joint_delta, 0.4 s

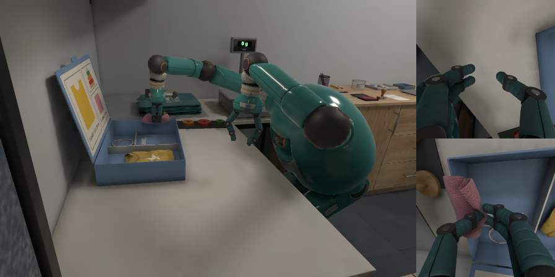R joints 141 51 -84 63 97 -103 -45, 657 -173 857, 4 -16 -99, 7 99 -15, 0, tips 0 -11 145, 12 3 146, -12 2 146. L joints 139 78 -60 124 -62 105 55, 409 170 901, 9 1 -100, 88 -47 7, 35, tips 0 27 145, 12 -26 146, -12 -26 146. Torso joints 224. Base. Camera 732 903 1243, -25 -88 -40, -97 26 4

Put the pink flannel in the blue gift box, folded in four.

R498465498470497492502500t500530481i500477486m500477486 L500500500500500500500501t500501500i500500500m500500500 B500500500
